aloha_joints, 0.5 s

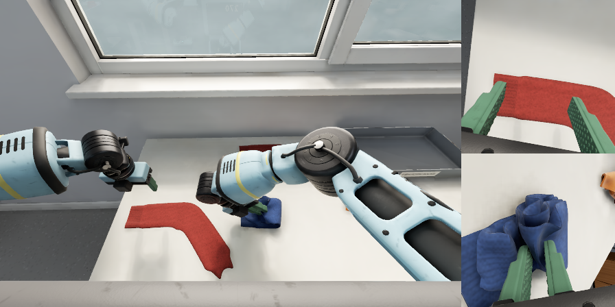R joints 100 -10 -130 70 88 -100 -98, 425 -101 801, -1 -76 -65, 1 -65 76, 15. L joints 99 57 -99 113 -111 72 -120, 464 280 879, 17 0 -99, 0 -100 0, 70. Torso joints 463. Base. Head 0 48. Camera 156 0 1379, 67 0 -74, 0 -100 0
[1.732, 0.997, -1.721, 1.972, -1.930, 1.251, -2.095, 0.64, 1.742, -0.166, -2.272, 1.220, 1.535, -1.741, -1.704, 0.14, 0.463, 0.000, 0.000, 0.000, 0.001, 0.837]

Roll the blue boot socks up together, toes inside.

[1.732, 0.997, -1.721, 1.972, -1.930, 1.251, -2.095, 0.64, 1.756, -0.151, -2.269, 1.252, 1.533, -1.742, -1.687, 0.23, 0.463, 0.000, 0.000, 0.000, 0.000, 0.836]
